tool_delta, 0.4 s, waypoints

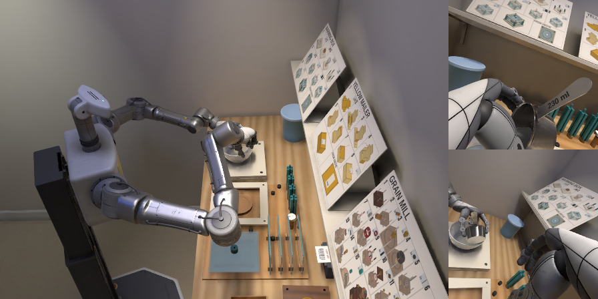R 21 1080 1326, 9 99 14, 55 -17 82, 40, tips 14 23 134, 26 79 135, 7 79 135, -11 44 71. L -5 1263 1607, 38 51 -77, -92 17 -34, 69, tips 11 -6 134, 26 -92 135, 7 -92 134, -12 -46 60. Base. Camera 1432, -4 63 78, 100 6 0

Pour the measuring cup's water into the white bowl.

R500500500500500500501t500501500i500500500m501499500r500500500 L492498491502521496485t499473497i498513499m500513498r500500500
